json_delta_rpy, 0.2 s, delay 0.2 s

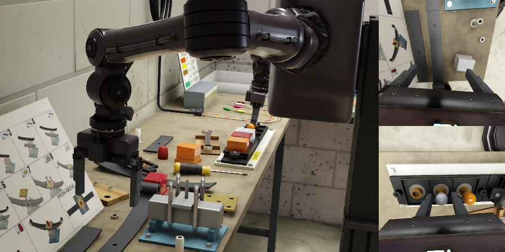R 282 -748 58, 11 5 -99, -9 100 4, 42. L 395 351 165, 1 0 -100, -99 14 0, 110. Base. Camera -37 1423 609, 24 -94 -25, -96 -26 5

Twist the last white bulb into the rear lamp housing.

{"right": {"position": {"x": 0.9, "y": 1.5, "z": 13.3}}}
